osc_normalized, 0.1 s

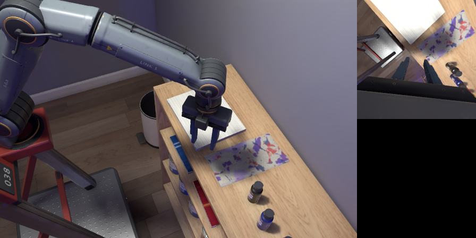R 567 -306 1089, 0 0 -100, 68 -74 0, 50. Camera 290 -783 1914, 23 57 -79, 93 -38 0

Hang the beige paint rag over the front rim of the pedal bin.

[0.034, -0.024, -0.038, 0.003, 0.010, 0.105, 0.22]
